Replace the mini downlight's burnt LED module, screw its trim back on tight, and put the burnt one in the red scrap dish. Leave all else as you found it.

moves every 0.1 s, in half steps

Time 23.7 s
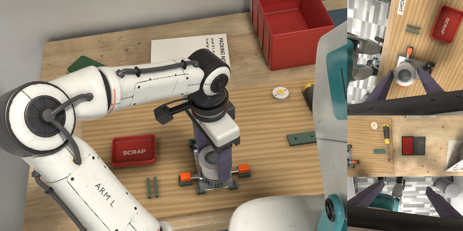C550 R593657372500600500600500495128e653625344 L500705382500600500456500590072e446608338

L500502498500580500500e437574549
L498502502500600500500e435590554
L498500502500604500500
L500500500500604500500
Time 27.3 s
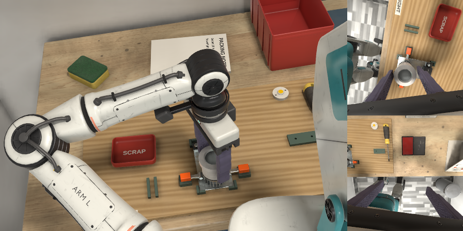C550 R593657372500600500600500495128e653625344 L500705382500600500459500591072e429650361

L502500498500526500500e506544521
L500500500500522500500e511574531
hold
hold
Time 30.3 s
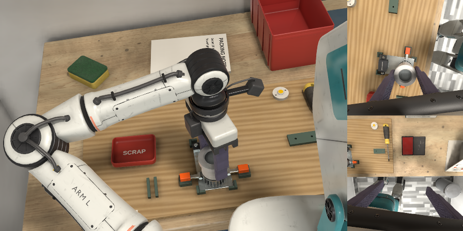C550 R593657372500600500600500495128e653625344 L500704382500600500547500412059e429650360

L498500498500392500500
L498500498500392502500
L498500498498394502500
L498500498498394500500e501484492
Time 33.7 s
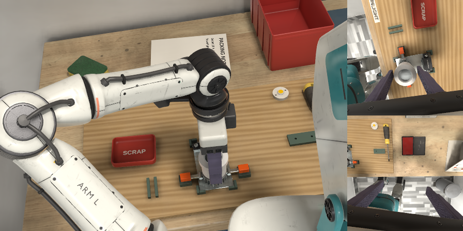C550 R593657372500600500600500495128e653625344 L500704382500600500506500600072e435622347

L500500500500606500500
L500500498500606500500
L500500500500606500500e491522511
L500500500500606500500
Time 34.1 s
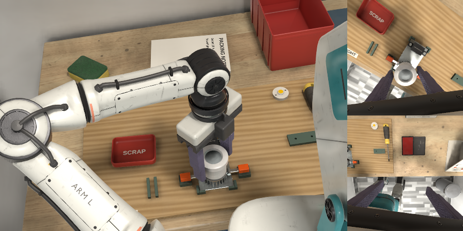C550 R593657372500600500600500495128e653625344 L500704382500600500576500565072e432628350

L500500500500606500500
L500502500500606500500e495518512
L500502500500606500500
L500500500500606500500
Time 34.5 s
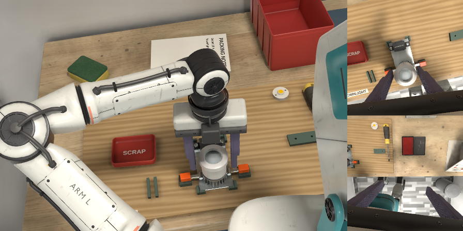C550 R593657372500600500600500495128e653625344 L500704382500600500599500489072e430633353

L500500500500606500500e497516508
L500500500500606500500
L500500500500606500500
L500500500500606500500e499516510
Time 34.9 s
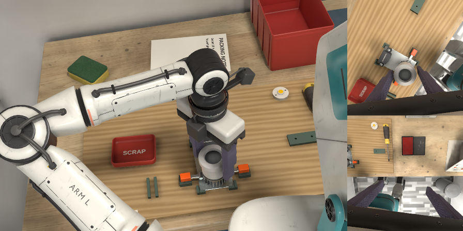C550 R593657372500600500600500495128e653625344 L500704382500600500561500421072e429638355

L500500500500606500500
L500500500500606500500
L500500500500606500500e499512506
L500500500500606500500
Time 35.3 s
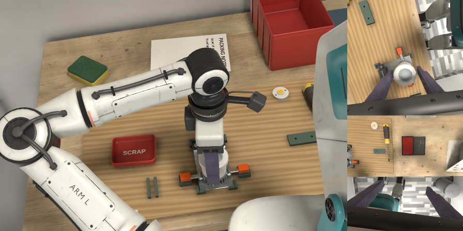C550 R593657372500600500600500495128e653625344 L500704382500600500485500401072e429641357

L500500500500606500500e500506504
L500502500500606500500
L500500500502608500500e500508504
L500500500500608500500
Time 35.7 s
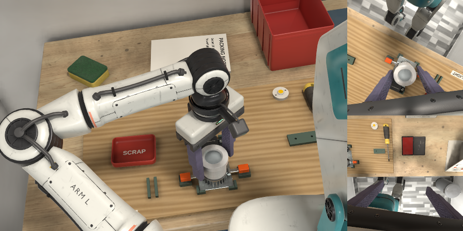C550 R593657372500600500600500495128e653625344 L500704382500600500418500443072e429643358

L500500500500606500500
L500500500500606498500e498516504
L500500500500606498500
L500500500500606500500e498512504
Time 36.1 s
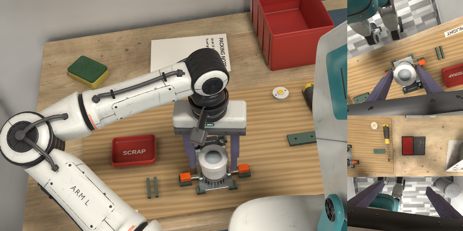C550 R593657372500600500600500495128e653625344 L500704382500600500402500520072e429647359

L500500500500606500500
L500500500500598500500
L500500500500568500500e500504502
L500500500500540500500
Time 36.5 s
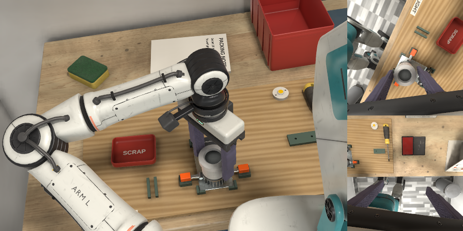C550 R593657372500600500600500495128e653625344 L500704382500600500434500575072e429649360

L500500500500528500500
L500500500500526500500
L500500500500524500500
L500500500500524500500
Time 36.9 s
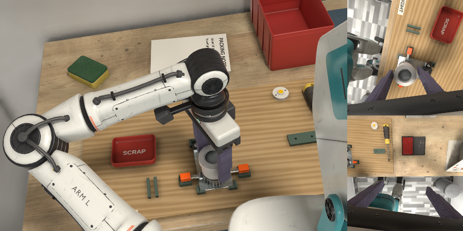C550 R593657372500600500600500495128e653625344 L500704382500600500454500589072e429649360

L500500500500526500500e505526512
L500500500500526500500e509570529
L500502500500516500500e514564527
hold
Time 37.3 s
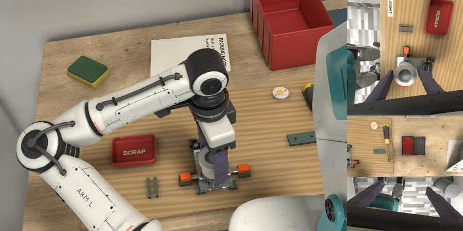C550 R593657372500600500600500495128e653625344 L500704382500600500470500595072e430660365

hold
hold
L500500500498500500460
L500500500500500500460
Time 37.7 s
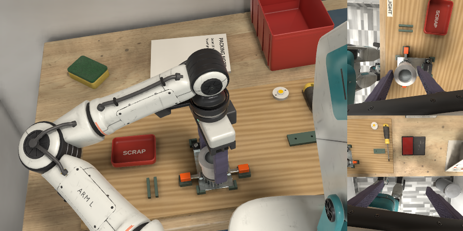C550 R593657372500600500600500495128e653625344 L500704382500600500470500595072e431660365

L500500500500500500460
hold
hold
L500500500500500500490
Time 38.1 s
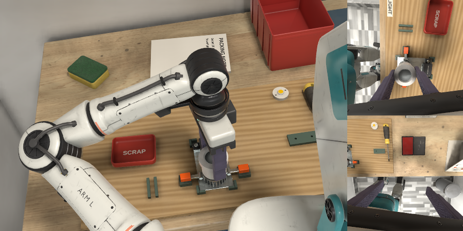C550 R593657372500600500600500495128e653625344 L500704382500600500470500595058e431660365

L500500500500494500490
L500500500500458500490
L500500500500418500500
L500500500500398500500
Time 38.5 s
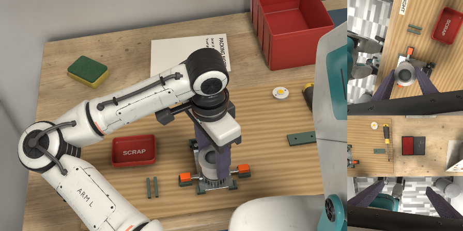C550 R593657372500600500600500495128e653625344 L500704382500600500442500581058e430659365

L500500500500394500500e497484494
L500500500500394500500
L498500500500394500500
L500500500500394500500
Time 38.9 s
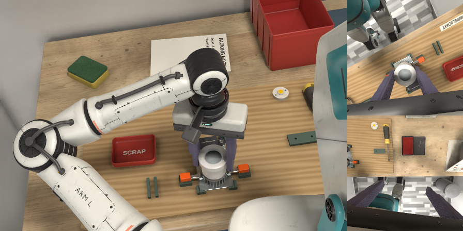C550 R593657372500600500600500495128e653625344 L500704382500600500401500515058e430657363

L500500500500394502500e498484496
L500500500500394502500
L500500500500392500500
L498500500500392500500e499482492
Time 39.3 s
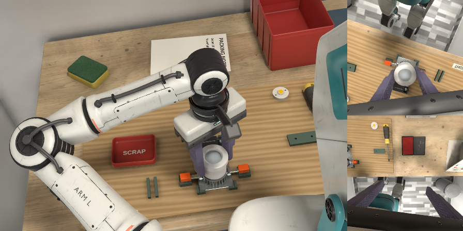C550 R593657372500600500600500495128e653625344 L500704382500600500421500438058e429654362

L498500500500394502500
L500500500500394500500
L500500500500394500500
L500500500500394500500e501484494
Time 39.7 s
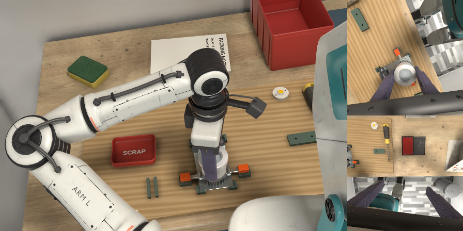C550 R593657372500600500600500495128e653625344 L500704382500600500490500400058e429651361

L500500500500392500500
L500500500500392500500
L500500500500394500500e501484494
L500500500500394500500
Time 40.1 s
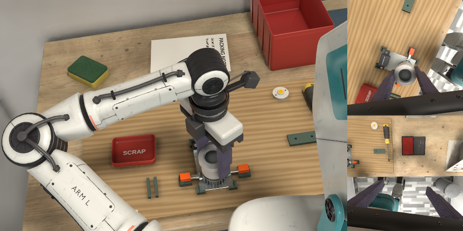C550 R593657372500600500600500495128e653625344 L500704382500600500565500424058e429647360

L500500500500394500500
L500500500500394500500e499484492
L500500500500394500500
L500500500500394500500
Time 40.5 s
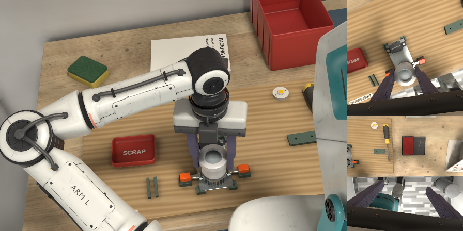C550 R593657372500600500600500495128e653625344 L500704382500600500600500495058e429644358

L500500500500394500500e501484492
L500500500500392500500
L500500500500392500500
L500500500500394500500e501482492
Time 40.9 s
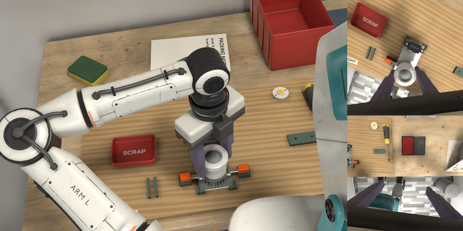C550 R593657372500600500600500495128e653625344 L500704382500600500572500569058e429641357

L500500500500394500500
L500500500500394500500
L500500500500396500500e503482490
L500502500500420500500
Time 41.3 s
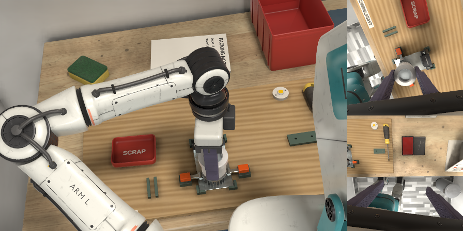C550 R593657372500600500600500495128e653625344 L500704382500600500501500600058e430637355

L502502498500450500500e514448475
L502502498500464500500e535400449
L500502498500464500500e554382435
L500502500500464500500e566394438
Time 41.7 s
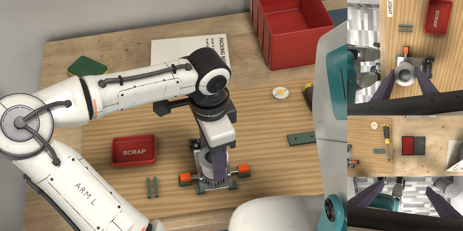C550 R593657372500600500600500495128e653625344 L500704382500600500467500595058e436619345

L498500500500466500500e567416446
L498496500500478500500e543452466
L498492500
L500492502
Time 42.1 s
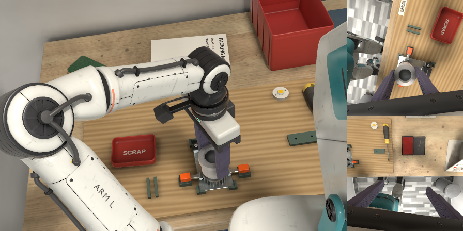C550 R593657372500600500600500495128e653625344 L500703382500600500452500588058e446608338

hold
hold
hold
L500488500
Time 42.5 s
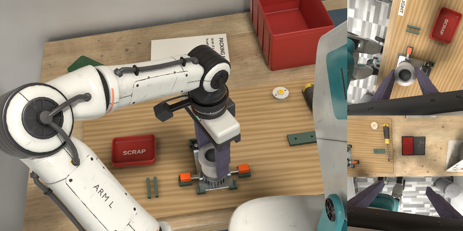C550 R593657372500600500600500495128e653625344 L500703382500600500452500588058e446608338

L500476498e490504495
L500468500e488506495
L500464500e493504493
L500462500e492504495
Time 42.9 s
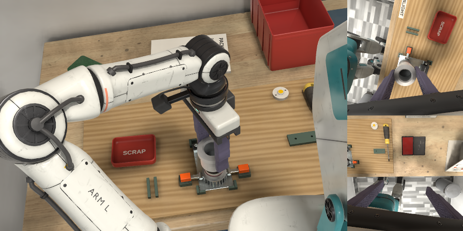C550 R593657372500600500600500495128e653625344 L500696382500600500452500588058e444608336

L500462500e490504497
L498466500e494502495
L502470502e498502500
L515482507500508502500e502506518
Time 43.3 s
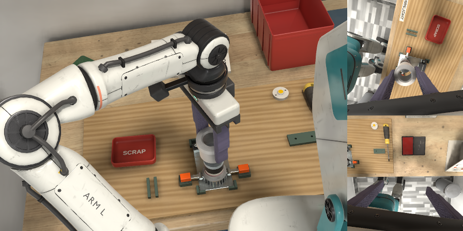C550 R593657372500600500600500495128e653625344 L500688382500600500452500588058e442609335

L529496515500516500500e510512539
L542502522500524500500e520512550
L552500525500530500500
L558500527500532500500
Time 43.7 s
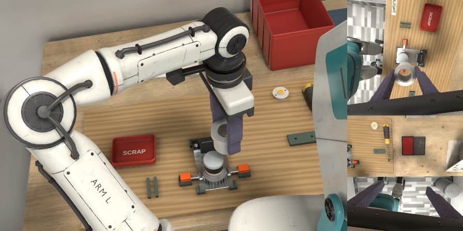C550 R593657372500600500600500495128e653625344 L509688386499600500468500595058e447611345

L558500529500534498500
L558500529500534498500
L556504527500532498500
L548520522502526498500
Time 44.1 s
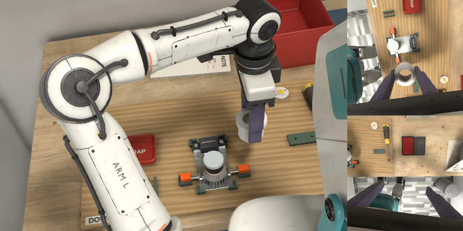C550 R593657372500600500600500495128e653625344 L521688392499600499493501600058e457612355

L535538517502520498500
L517554510e518512522
L506562505500504500500e509512517
L500556500e503514514
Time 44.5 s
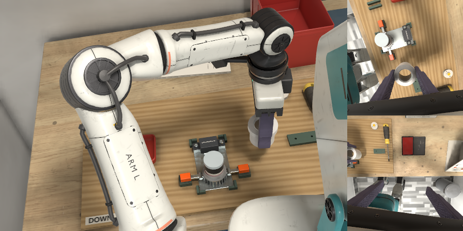C550 R593657372500600500600500495128e653625344 L526699395500600500503500600058e462615360

L500544500e501510510
L500524500
hold
hold
hold
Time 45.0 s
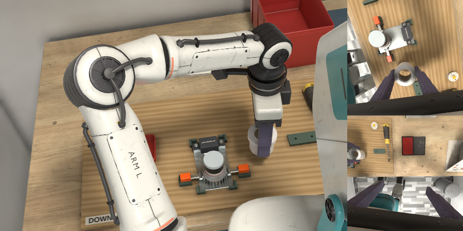C550 R593657372500600500600500495128e653625344 L526705395500600500503500600058e462616362

L500500500
L500512500
L500530500
L500538500
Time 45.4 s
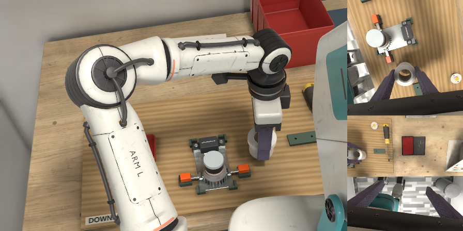C550 R593657372500600500600500495128e653625344 L526709395500600500503500600058e463617363

L500532500
L500520500
L500510500
L500504500500500500520
hold
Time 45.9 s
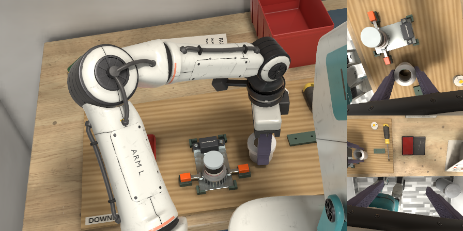C550 R593657372500600500600500495128e653625344 L526712395500600500503500600058e463619364

hold
hold
hold
hold
hold
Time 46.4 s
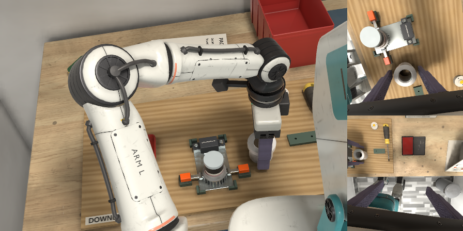C550 R593657372500600500600500495128e653625344 L526713395500600500503500600078e463619364

hold
L500472500
L500444500
L496430498
